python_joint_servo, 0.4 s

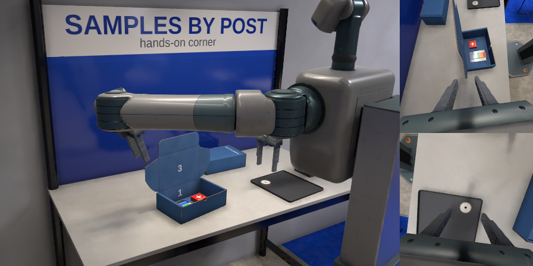R joints 84 55 -112 104 79 -64 -32, 554 -356 901, 0 0 -100, 99 -11 0, 88. L joints 88 46 -95 82 108 -69 -58, 688 257 1051, 2 -38 -93, -100 0 -2, 50. Torso joints 836. Base. Camera -474 1025 1589, 70 -65 -30, -67 -74 3
right.servo_j([1.465, 0.966, -1.954, 1.818, 1.378, -1.125, -0.555])
right.gripper.move(0.088)
left.servo_j([1.529, 0.805, -1.660, 1.435, 1.878, -1.212, -1.015])
left.gripper.move(0.050)
torso.move(0.836)
base.move(0.000, 0.000, 0.000)

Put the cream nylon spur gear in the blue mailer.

right.servo_j([1.352, 0.920, -1.969, 1.730, 1.313, -1.028, -0.634])
right.gripper.move(0.082)
